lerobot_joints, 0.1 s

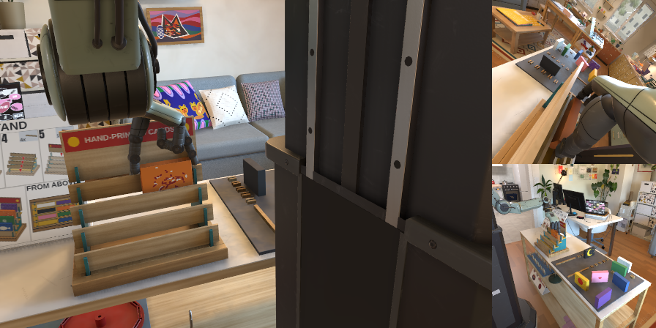R joints 92 28 68 -37 -97 88, -60 -572 191, 0 1 -100, -100 8 0, 75, tips 19 -7 148, 20 120 150, 8 55 76, -13 52 67. Torso joints 833. Base. Camera 112 200 469, -40 -85 -35, -90 44 -4
{"j1.pos": 91.7, "j2.pos": 27.6, "j3.pos": 68.1, "j4.pos": -37.0, "j5.pos": -96.7, "j6.pos": 88.4, "grip.pos": 65, "thumb_x.pos": 19.2, "thumb_y.pos": -7.0, "thumb_z.pos": 148.2, "index_x.pos": 19.7, "index_y.pos": 119.9, "index_z.pos": 149.8, "middle_x.pos": 7.8, "middle_y.pos": 54.6, "middle_z.pos": 75.8, "ring_x.pos": -13.4, "ring_y.pos": 52.1, "ring_z.pos": 67.5, "t1.pos": 833.2, "forward.pos": 0.0, "left.pos": 0.0, "turn_left.pos": 0.0}

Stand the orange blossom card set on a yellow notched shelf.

{"j1.pos": 91.7, "j2.pos": 27.6, "j3.pos": 68.1, "j4.pos": -37.0, "j5.pos": -96.7, "j6.pos": 88.4, "grip.pos": 63, "thumb_x.pos": 20.2, "thumb_y.pos": -4.9, "thumb_z.pos": 148.2, "index_x.pos": 20.7, "index_y.pos": 119.0, "index_z.pos": 149.8, "middle_x.pos": 7.8, "middle_y.pos": 54.2, "middle_z.pos": 76.0, "ring_x.pos": -13.4, "ring_y.pos": 52.1, "ring_z.pos": 67.5, "t1.pos": 833.2, "forward.pos": 0.1, "left.pos": 0.0, "turn_left.pos": 0.0}
